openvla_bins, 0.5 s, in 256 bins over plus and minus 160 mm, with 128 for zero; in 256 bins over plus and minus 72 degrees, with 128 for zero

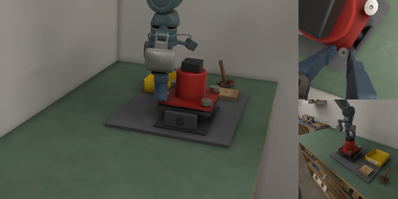R 29 -10 1139, -4 93 36, -7 35 -93, 34. Camera 488, 4 -93 -36

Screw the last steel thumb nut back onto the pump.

141 129 128 132 35 92 96
